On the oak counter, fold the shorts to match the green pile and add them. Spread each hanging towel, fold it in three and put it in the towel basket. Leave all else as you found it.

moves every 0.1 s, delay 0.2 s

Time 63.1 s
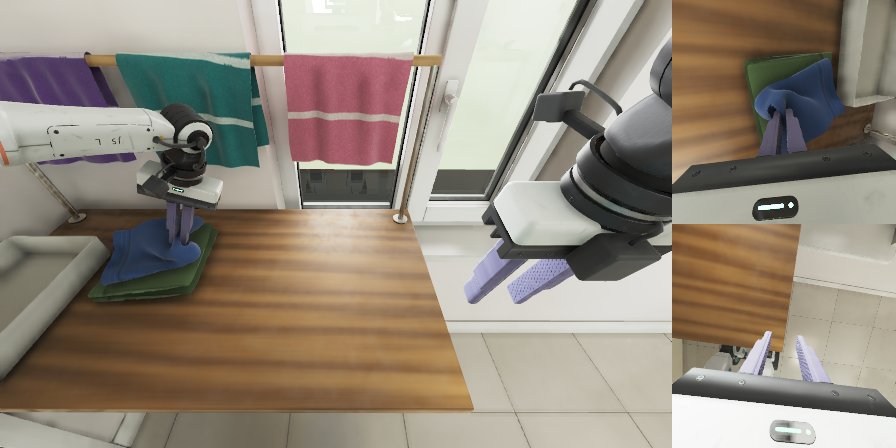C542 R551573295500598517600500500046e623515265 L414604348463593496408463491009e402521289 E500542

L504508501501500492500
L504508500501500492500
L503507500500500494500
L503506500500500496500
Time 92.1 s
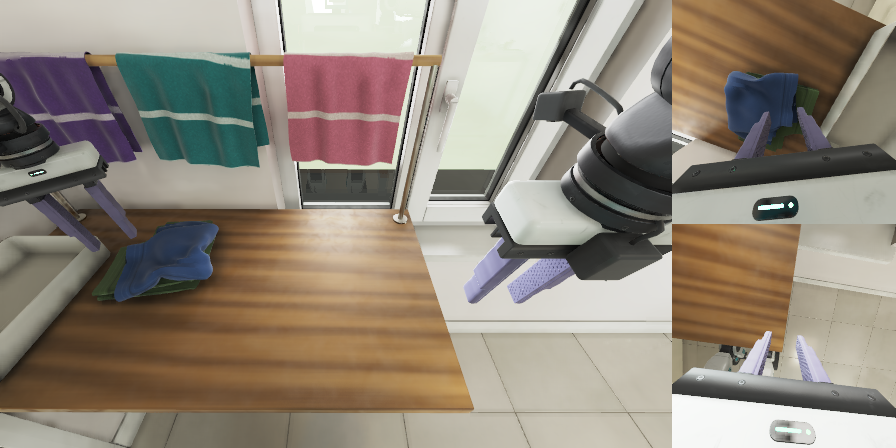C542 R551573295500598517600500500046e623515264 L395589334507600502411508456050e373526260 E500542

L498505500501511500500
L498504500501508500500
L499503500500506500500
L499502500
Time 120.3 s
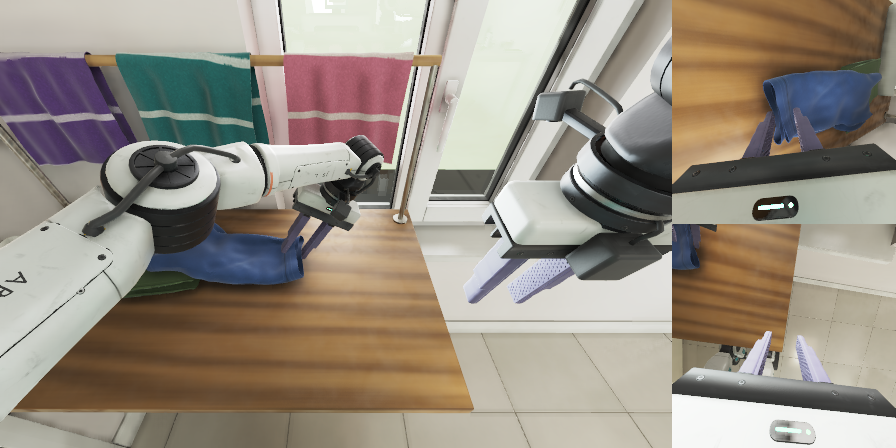C542 R551573295500598517600500500046e623515264 L477610348447585494416447492036e462537299 E500542

L507483500502498496500
L507481500502497495503
L507480500502497495500
L505481500502497495500
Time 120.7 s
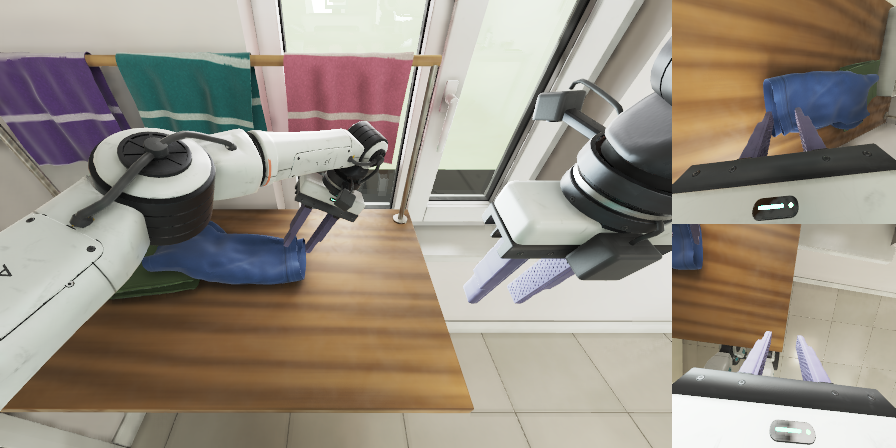C542 R551573295500598517600500500046e623515264 L480603348452588495413452487044e459531299 E500542

L500484499503495495500
L493486499503493495500
L486487498503492494500
L480488496504490494500e463482500
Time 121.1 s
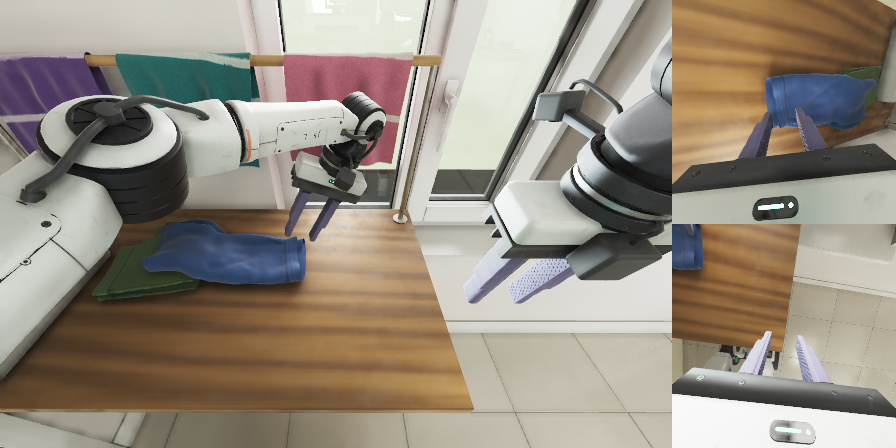C542 R551573295500598517600500500046e623515264 L481596347458591496411458481044e453525299 E500542

L474487495504488494500
L469487494504487494500
L466488494505487494500
L464489494505486494500
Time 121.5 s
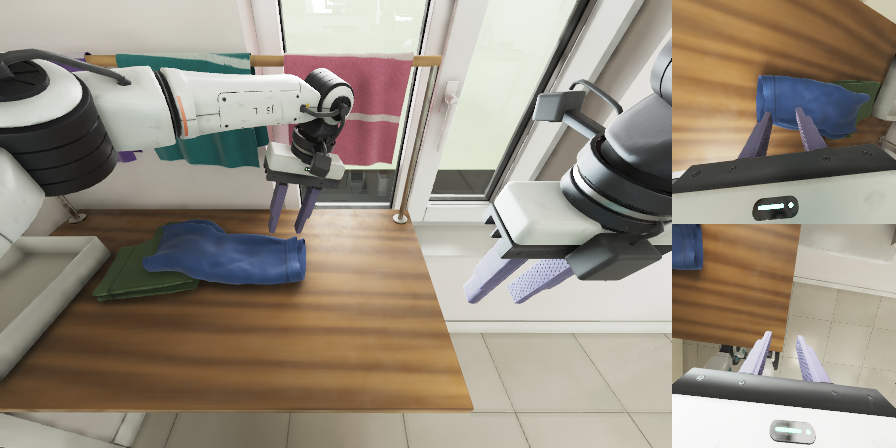C542 R551573295500598517600500500046e623515264 L471590346468594496412468464044e434518298 E500542

L462490494504485494500
L461491494504485494500
L463492494504485494500
L465494494503485495500
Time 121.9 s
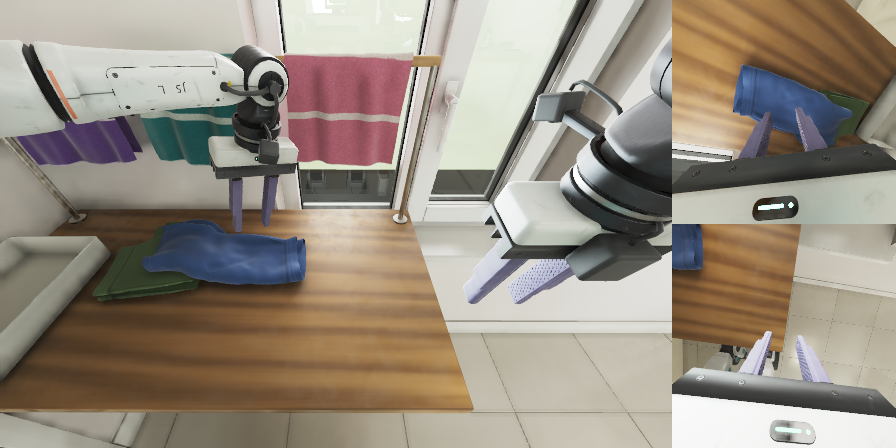C542 R551573295500599517600500500046e623515264 L454585343477597498420480443044e412515292 E500542

L468496496503487496500
L471498496503488497500e475499483
L473500496502488497500e479499484
L475501497501487497500
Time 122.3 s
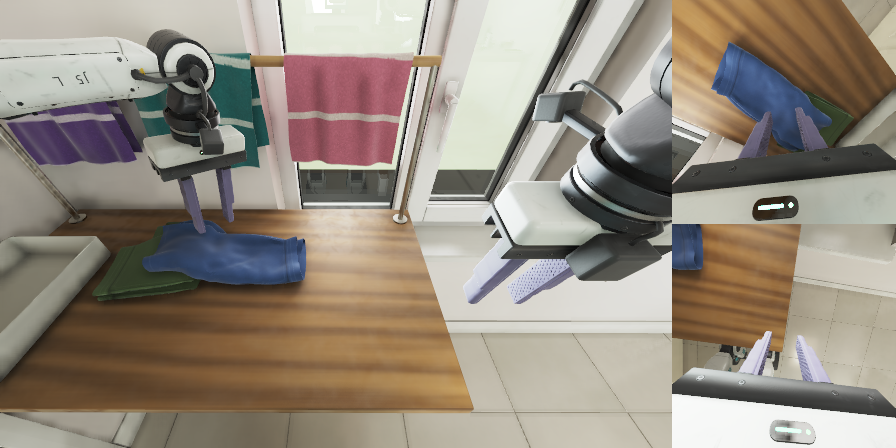C542 R551573295500599517600500500046e623515264 L439583341485599500433490426044e398515284 E500542

L475503498501487497500
L474505499502486497500
L474506499501486497500
L475506499501486497500
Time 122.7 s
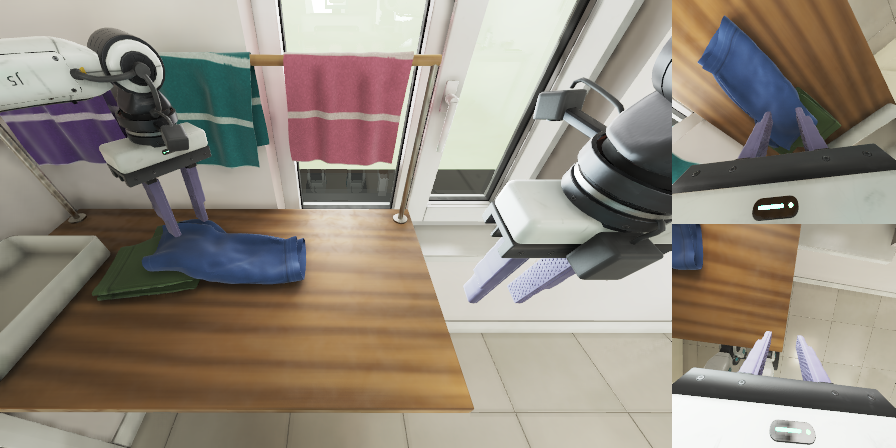C542 R551572295500599517600500500046e623515264 L428584340490600500449495414044e389516277 E500542

L476507499501486497500
L477507499500486497500
L479507500500487498500
L482507500500488498500
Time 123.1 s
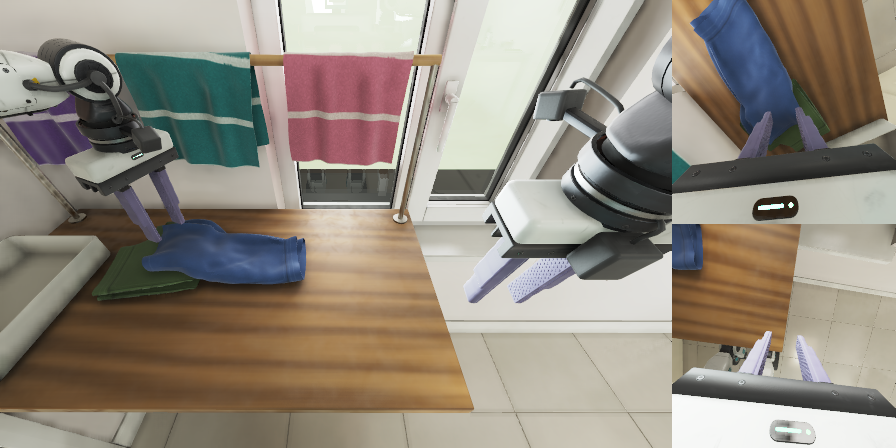C542 R551572295500598517600500500046e623515264 L416587339495600500469499405044e383520272 E500542

L484506500500490498500
L487504500501492498500
L491503500501494499500
L495502501500496499500
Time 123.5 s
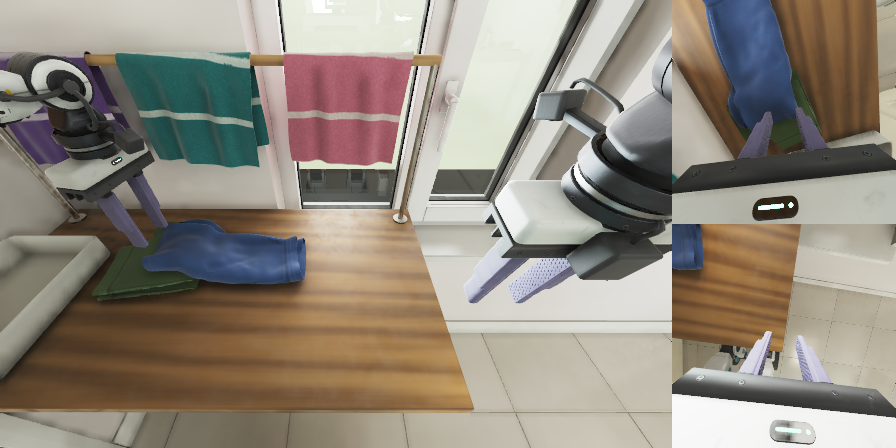C542 R551572295500598517600500500046e623515264 L408590339499600500488500401044e380522269 E500542

L497501501
hold
hold
hold
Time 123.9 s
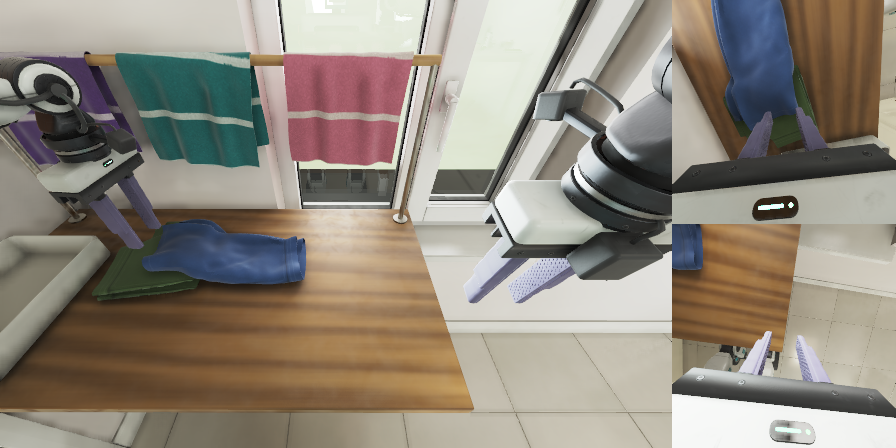C542 R551572295500598517600500500046e623515264 L406590339500600500491500400044e380523269 E500542

L500500500500501500500
L500501500500502500503
L500501501500504500500
L500501501500506500505
L500501501501508500500
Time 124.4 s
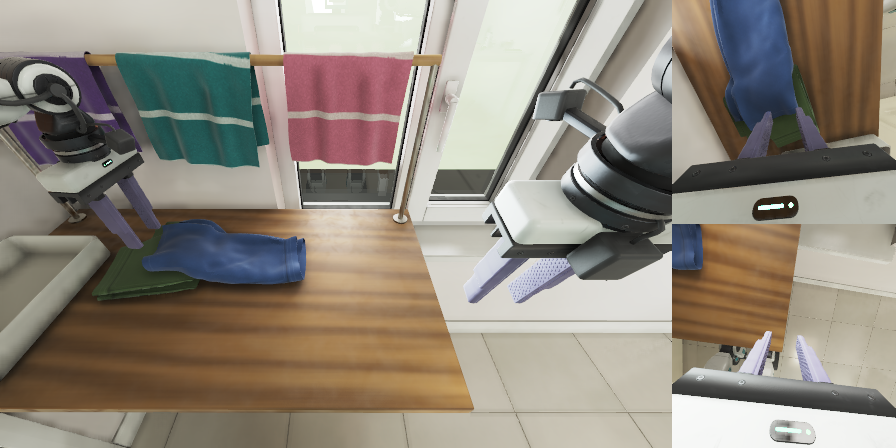C542 R551572295500598517600500500046e623515264 L406590339500600500489500401044e380523269 E500542

L499501502501510499504
L499501502500512499500
L499502502500513499500e501498501
L499502502501514499500
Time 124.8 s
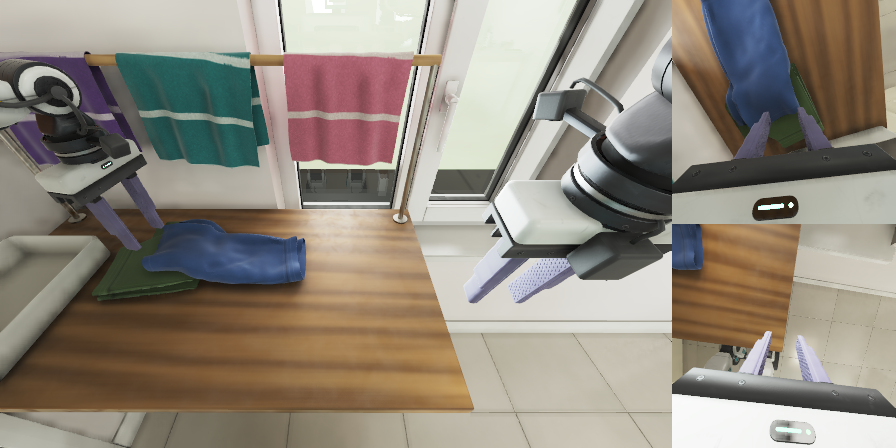C542 R551572295500598517600500500046e623515265 L406591340501600501475501403051e380523269 E500542

L499502503501514499503
L499503503501515499500
L499502503501516499500
L498503502501516499500
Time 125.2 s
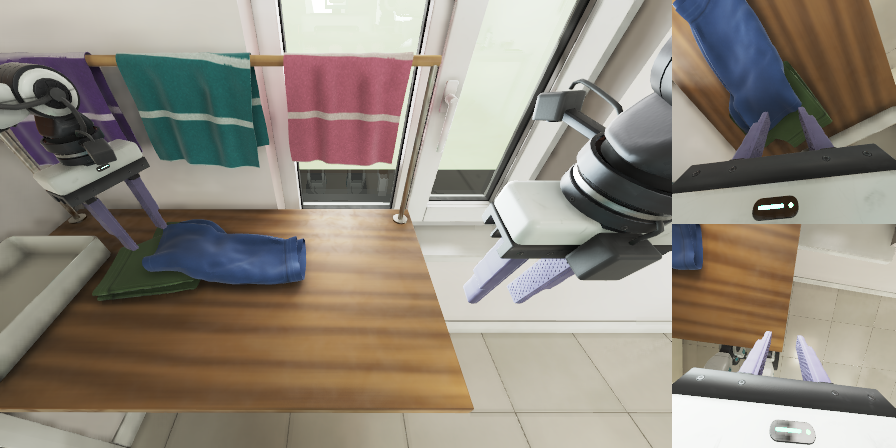C542 R551573295500598517600500500046e623515265 L406592341503600501455502411054e380524269 E500542

L499504502501516499503
L499503503501517499500
L499503503501517499500
L500504503501515499500
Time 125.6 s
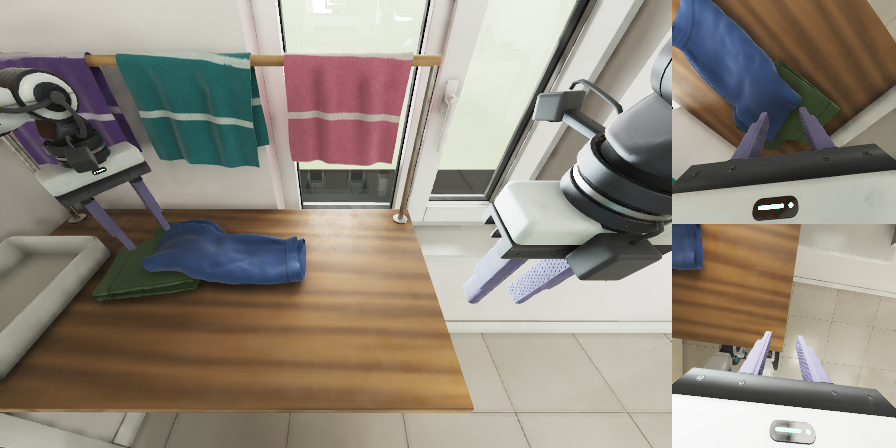C542 R551573295500598517600500500046e623515264 L405593342505600502434505425057e380525269 E500542

L500504503501515499504
L499503502501515499500
L499504502501513499500
L499504502500512499500
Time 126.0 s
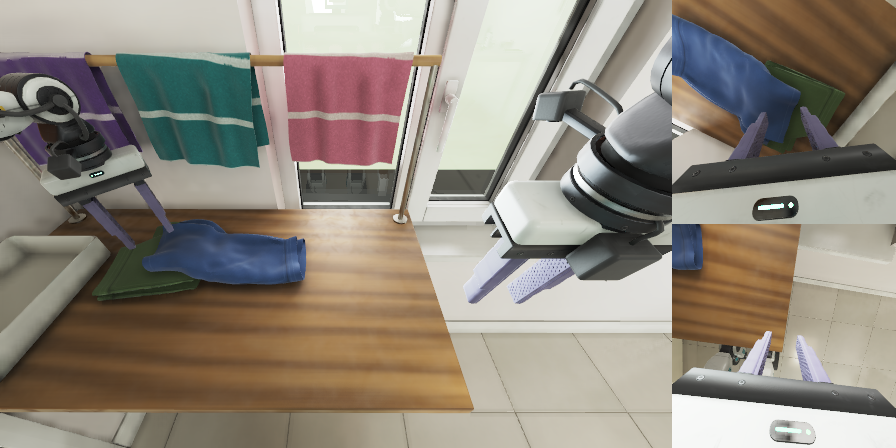C542 R551573295500598517600500500046e623515264 L405595344507600502416507446061e380527270 E500542

L500504502500511499500
L500505502501511499500
L500507501502511499500
L500509501502511499500
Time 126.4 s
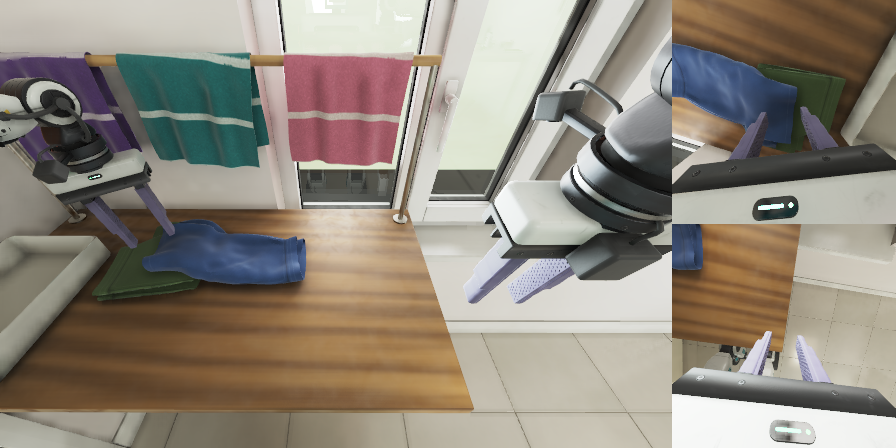C542 R551573295500598517600500500046e623515264 L405597344509600501409509460061e380528271 E500542

L501510502501511499500e501501501
L501511502501510499500
L501510502501509499500
L500510501501507499500
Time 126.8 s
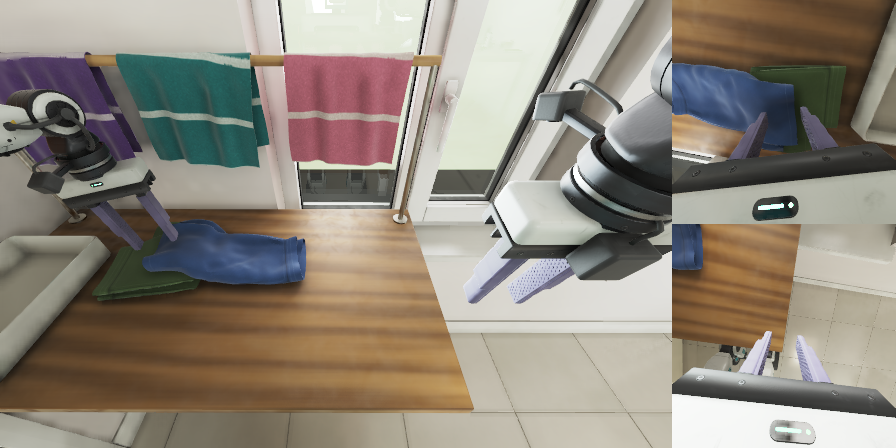C542 R551573295500598517600500500046e623515264 L405601345511599501403511477061e380529271 E500542

L501509501501504500500
L500508500501502500500
L500508500
L500507500
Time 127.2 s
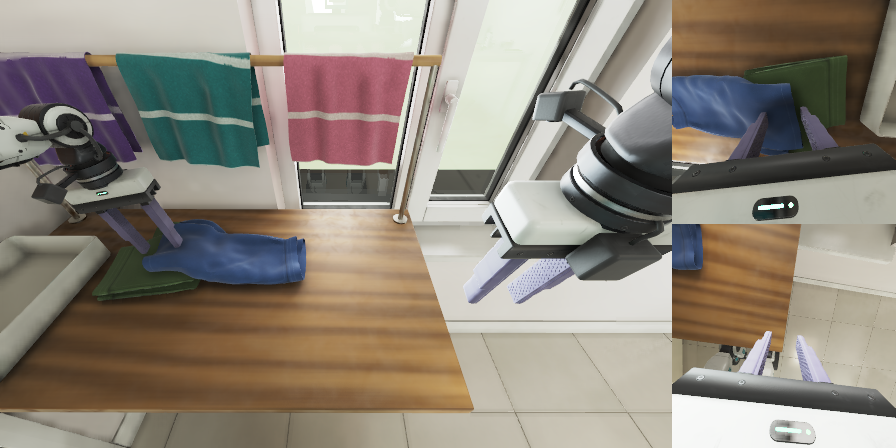C542 R551573295500598517600500500046e623515264 L405605346512599502402512486061e380531271 E500542

L500506500
L500505500
L500504500
L500504500
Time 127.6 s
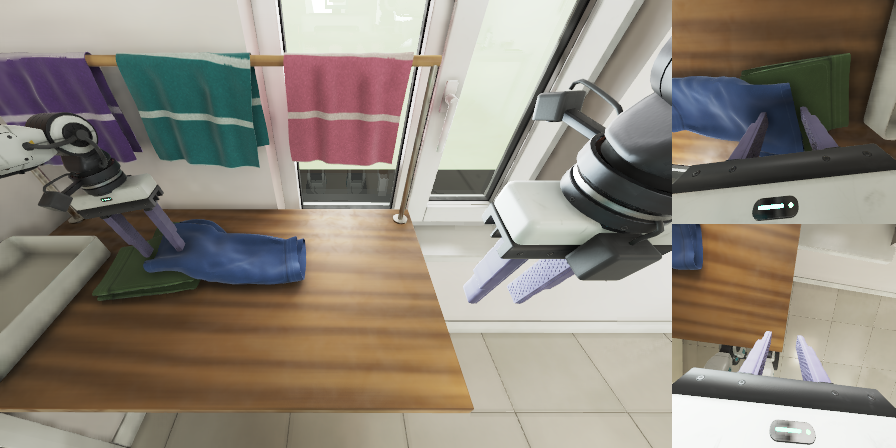C542 R551573295500598517600500500046e623515265 L405608346512599502402512487061e380532272 E500542

hold
hold
R499500502500501500500 L499500499
R498501504500503501500 L499496499499499501500
R496501506499505501500 L499490500499498502500
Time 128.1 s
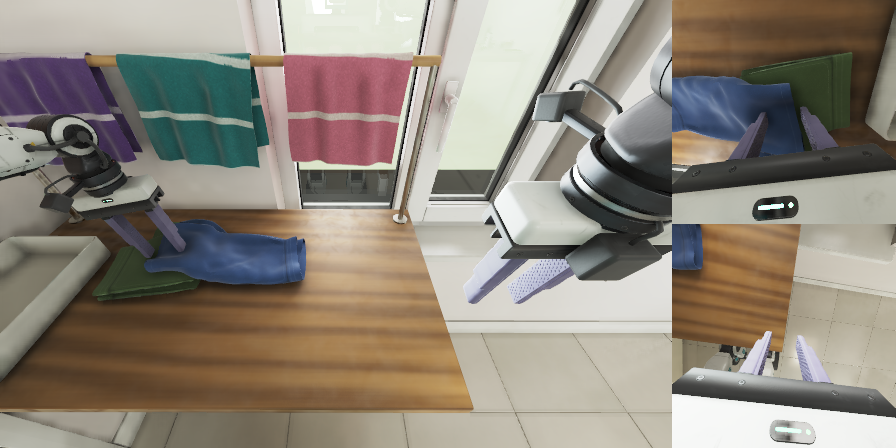C542 R551573296500598517600500499046e623515265 L405608346513599502402513487061e380532272 E500542

R495501508499506501500 L500484501500498502500
R493502509499507501500 L501481500500498502500
R493502510499508502500 L501481500499497502500
R493502511499509502500 L501482500499497501500
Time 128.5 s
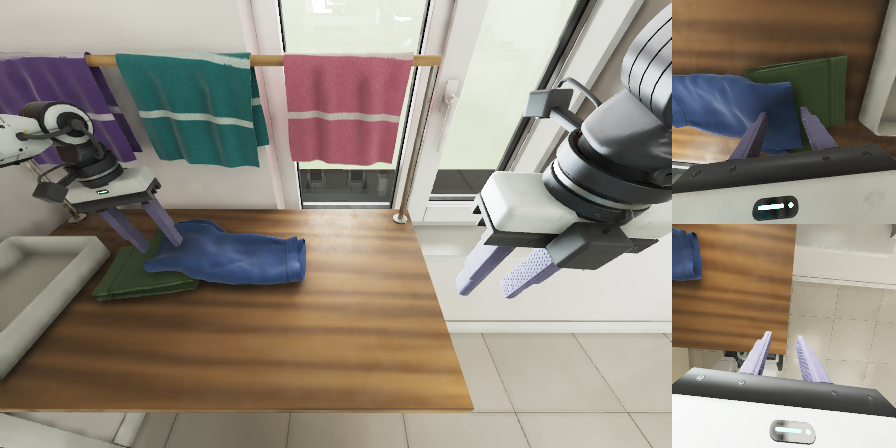C542 R549573299500599516600501490046e621514268 L405601345510599502402510484061e380530271 E500542

R493502511498509501500 L501485500499497501500
R492501511498509501500 L502489500499496501500
R492501511499509501500e491495508 L504492500499495501500
R492502511499510501500e492495507 L507492499500494500500
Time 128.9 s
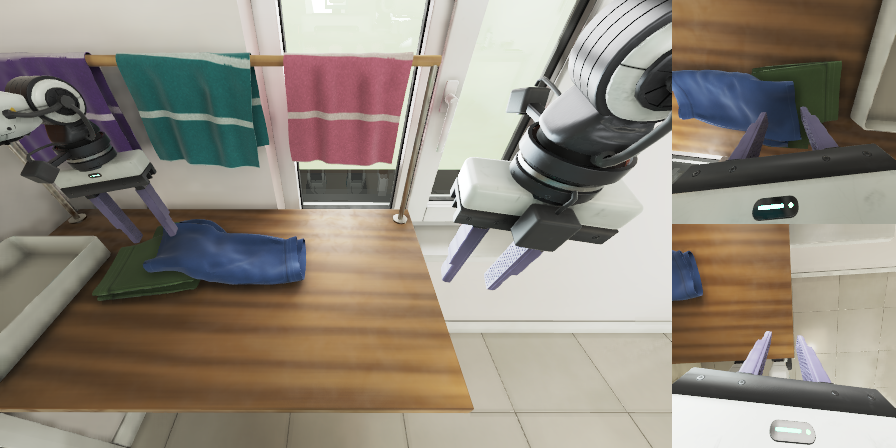C542 R546574304500599513597503476046e617513272 L406595345508600501403508478061e381527272 E500542

R491502512499511502503e490496508 L508492499500492500500
R490502513499512502500 L510493499499491501500
R490502514499513501500 L513493499499490501500
R489503515499514501500 L515493498499488500500e504492503
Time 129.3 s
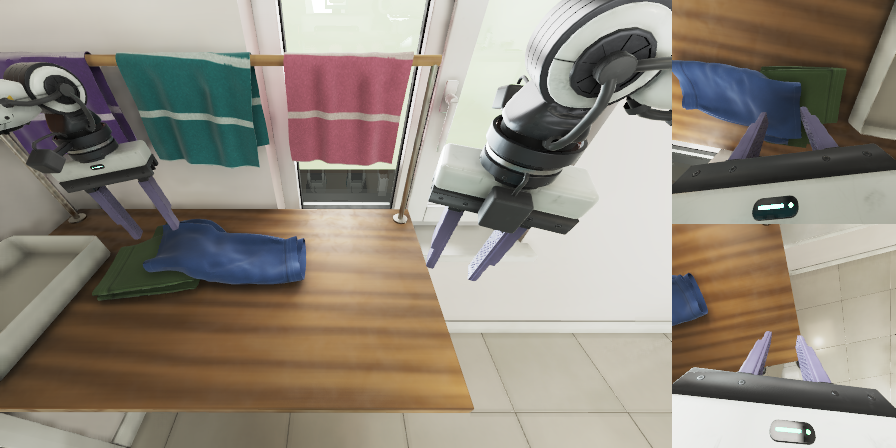C542 R542575309500599511592504460046e612511276 L410591345507600501406507467061e382525273 E500542

R488503515499515502500 L516493498499487500500
R488503515498516502500 L518494498499487500500
R488503516498517502500 L519494498499486500500
R487502516499517502500 L520494498499485500500
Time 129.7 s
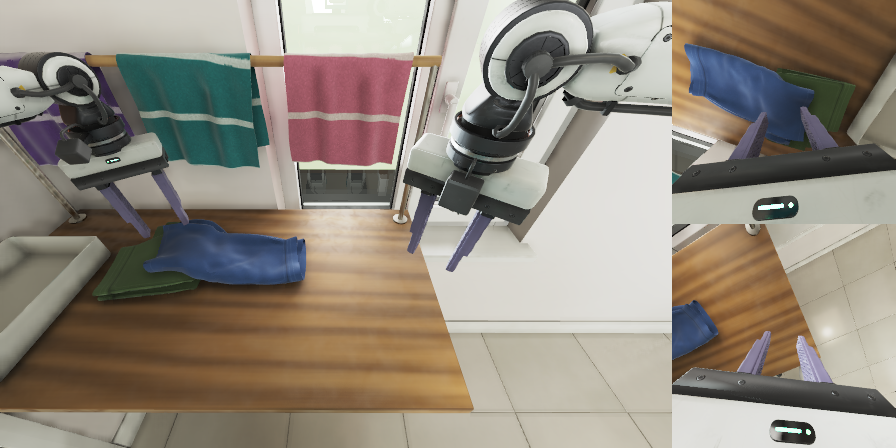C542 R537576316501600508580504440049e606511282 L417588344506600501414506449061e384523274 E500542

R487502516499517502503 L521494497498484500500
R487503516499518502500 L521494497498484500500
R487503516499518502500 L521494498499484500500
R488502515498517502500 L521495498499484500500
